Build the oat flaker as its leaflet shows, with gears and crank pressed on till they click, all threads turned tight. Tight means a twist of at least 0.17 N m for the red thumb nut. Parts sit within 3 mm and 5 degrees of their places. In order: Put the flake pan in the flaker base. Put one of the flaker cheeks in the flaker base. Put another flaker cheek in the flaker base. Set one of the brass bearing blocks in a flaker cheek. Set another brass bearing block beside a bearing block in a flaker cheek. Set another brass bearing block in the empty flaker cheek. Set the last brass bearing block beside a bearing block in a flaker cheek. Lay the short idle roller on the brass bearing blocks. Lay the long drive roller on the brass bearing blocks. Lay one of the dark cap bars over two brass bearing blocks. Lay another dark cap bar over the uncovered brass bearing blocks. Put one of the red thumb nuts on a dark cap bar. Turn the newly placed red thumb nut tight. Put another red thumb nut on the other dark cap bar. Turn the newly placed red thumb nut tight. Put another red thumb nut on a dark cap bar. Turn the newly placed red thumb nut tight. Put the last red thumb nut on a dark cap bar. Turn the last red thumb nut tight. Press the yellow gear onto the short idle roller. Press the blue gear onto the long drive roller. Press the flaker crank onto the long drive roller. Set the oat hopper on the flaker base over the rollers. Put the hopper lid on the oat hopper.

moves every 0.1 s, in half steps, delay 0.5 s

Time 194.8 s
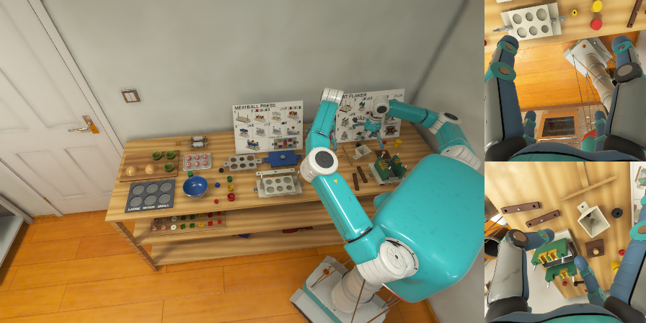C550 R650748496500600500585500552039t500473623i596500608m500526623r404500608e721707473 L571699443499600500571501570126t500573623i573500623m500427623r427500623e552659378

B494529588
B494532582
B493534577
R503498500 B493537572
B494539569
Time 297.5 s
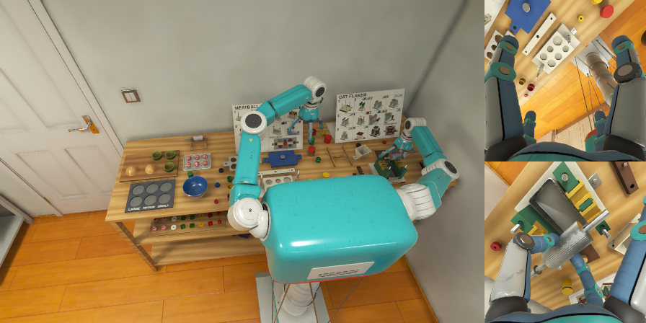C550 R693768482498600500485500599022t500481622i598500607m500517622r402500607e689714409 L560699464499600500600501509126t500573623i573500623m500427623r427500623e503659424

hold
hold
hold
R499492498
hold
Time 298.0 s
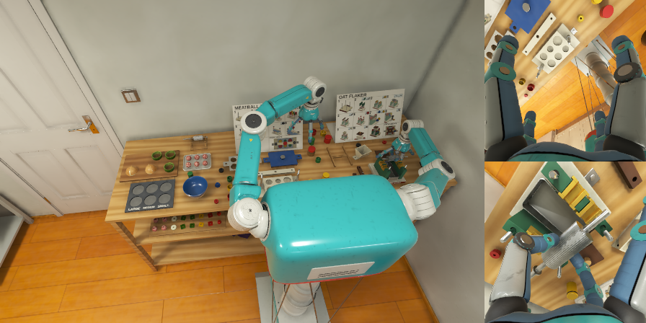C550 R693771483497600500490500600022t500481622i598500607m500517622r402500607e687716410 L561699464499600500600501509126t500573623i573500623m500427623r427500623e503659424

hold
hold
R501496496
R501500496503500501500
R501504496 L499496496
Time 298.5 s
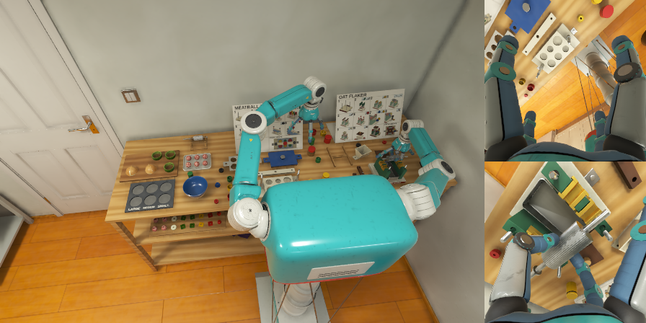C550 R693771483497600500490500600022t500481622i598500607m500517622r402500607e687716410 L561699464499600500600501509126t500573623i573500623m500427623r427500623e503659424

R502506495503500501500
R501508496
R499508498
R499510498
R499510498
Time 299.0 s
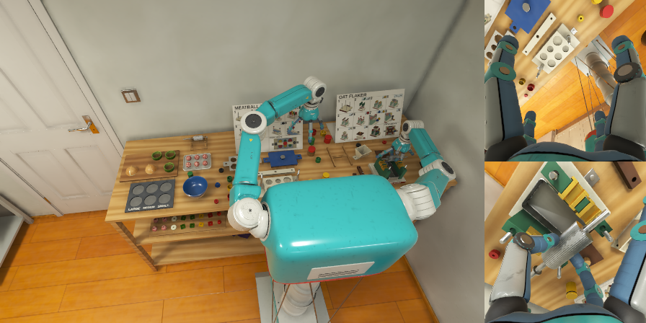C550 R693771483497600501490499600022t500481622i598500607m500517622r402500607e687716410 L561699464499600500600501509126t500573623i573500623m500427623r427500623e503659424

R501510497
R501508497
R499508498
R499506498
hold
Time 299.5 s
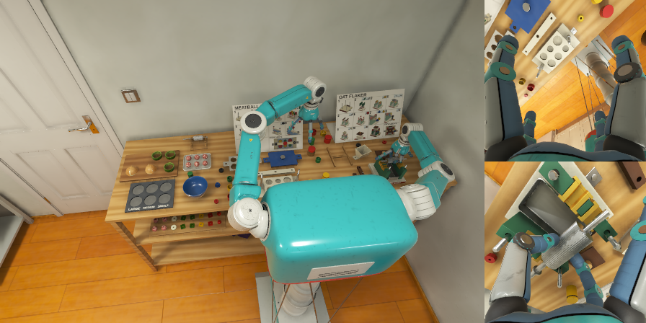C550 R693775482497600501490498600022t500481622i598500607m500517622r402500607e687718409 L560699464499600500600501509126t500573623i573500623m500427623r427500623e503659424

hold
hold
R499496496t500514493m500480489
Rt500499500m500499500
R499496498t500498500m500501500
